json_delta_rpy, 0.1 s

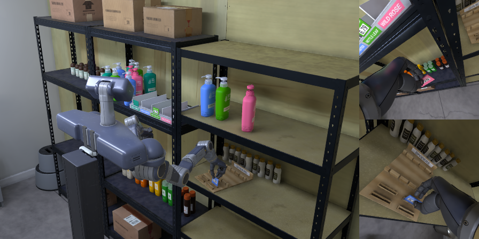R 694 -35 69, -10 3 -99, 97 -22 -10, 12, tips 15 33 124, 24 60 125, 6 60 125, -10 40 66, -21 39 60. L 499 338 183, 3 1 -100, -96 -26 -3, 0, tips 15 -40 124, 23 -54 125, 6 -53 124, -10 -43 56, -22 -42 51. Base. Camera -700 -1223 1139, 63 68 -37, 73 -68 0

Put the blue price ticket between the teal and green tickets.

{"right": {"position": {"x": -1.0, "y": -0.3, "z": -4.4}}}
